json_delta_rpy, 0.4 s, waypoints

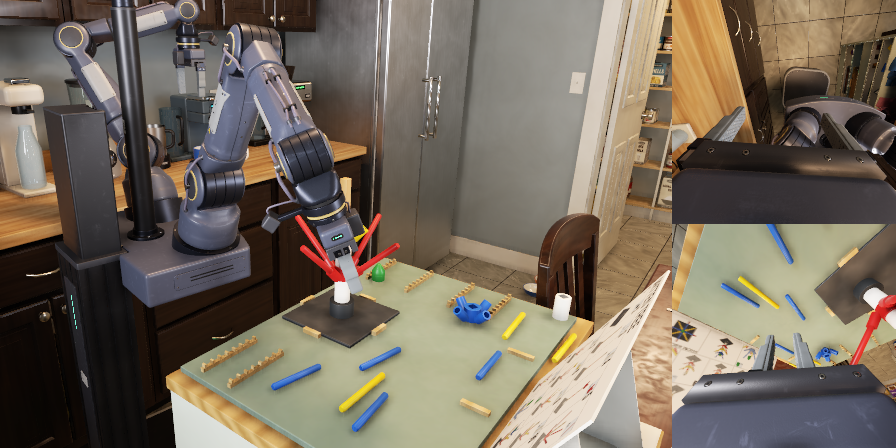R 34 -687 198, 31 -18 -94, 53 85 1, 26. L 250 250 407, 0 0 -100, 0 -100 0, 110. Base. Camera -527 -1265 580, 63 70 -33, 75 -66 2

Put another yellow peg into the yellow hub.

{"right": {"position": {"x": -37.8, "y": -40.4, "z": -72.6}, "rotation": {"roll": -4.6, "pitch": -7.1, "yaw": 25.0}}, "left": {"position": {"x": -0.3, "y": -0.3, "z": 0.2}, "rotation": {"roll": 0.1, "pitch": 0.0, "yaw": 0.0}}}
